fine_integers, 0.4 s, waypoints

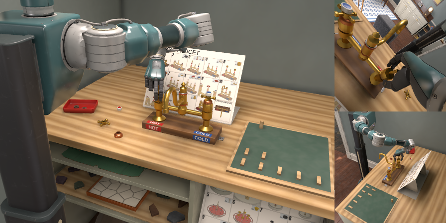R 494 -182 1000, -1 1 -100, -98 -18 0, 42, tips 15 18 125, 24 75 126, 7 75 125, -10 40 66, -21 39 59. Base. Camera -636 -498 1512, 87 22 -45, 25 -97 2
49393,-18228,100004,-24150,20053,165,4219,1542,1827,12466,2358,7542,12574,677,7550,12509,-970,4030,6631,-2105,3926,5930,0,0,0

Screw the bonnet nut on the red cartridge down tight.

49547,-18404,100016,-27803,14807,31,4237,1529,1840,12466,2358,7546,12572,676,7555,12505,-973,4034,6638,-2166,3910,5925,5,-5,-1
